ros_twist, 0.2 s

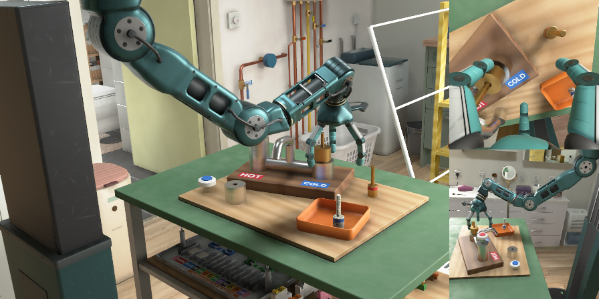R 625 -88 122, 0 0 -100, -76 -65 0, 119, tips 0 -66 153, 59 34 153, -60 35 153. Base. Camera -511 -925 631, 63 70 -32, 73 -68 -6

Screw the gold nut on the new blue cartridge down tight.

twist: {linear: {x: 0.026, y: 0.065, z: -0.001}, angular: {x: 0.00, y: 0.00, z: 0.00}}
gripper: {position: 0.117}
thumb: {thumb_x: 0.000, thumb_y: -0.008, thumb_z: 0.000}
index: {index_x: 0.000, index_y: 0.000, index_z: 0.000}
middle: {middle_x: 0.000, middle_y: 0.000, middle_z: 0.000}
cmd_vel: {linear: {x: 0.000, y: 0.000}, angular: {z: 0.00}}
